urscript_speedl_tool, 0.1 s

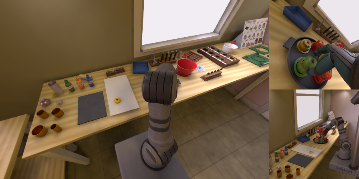R 206 544 533, 0 100 0, 20 0 98, 38, tips 12 13 104, 20 64 105, 6 64 105. Base. Camera 613, 0 76 65, 100 0 0

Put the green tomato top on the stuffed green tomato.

speedl(in_tool([0.000, 0.000, 0.000, 0.00, 0.00, 0.00]), a=5)
rq_move(180)
set_thumb([0.000, 0.000, 0.000])
set_index([0.000, 0.000, 0.000])
set_middle([0.000, 0.000, 0.000])
set_base([0.000, 0.000, 0.00])
